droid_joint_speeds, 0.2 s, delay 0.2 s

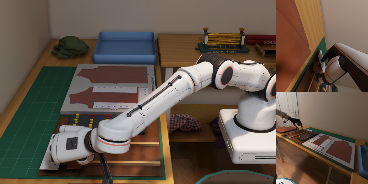R joints -42 60 45 -85 91 14, 743 336 53, 3 -69 -72, 100 2 2, 34, tips 21 28 176, 21 105 178, 9 62 105, -14 57 93, -31 56 84. Torso joints 347. Base. Camera 547 1293 785, -1 -89 -46, -100 0 1

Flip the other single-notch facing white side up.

[0.00, 0.02, 0.02, 0.00, -0.03, 0.05, 0.80, 0.000, 0.005, 0.000, 0.000, -0.013, 0.000, -0.005, 0.000, -0.001, 0.000, 0.000, 0.008, 0.004, 0.000, 0.000, 0.000, 0.000, 0.000, 0.00]
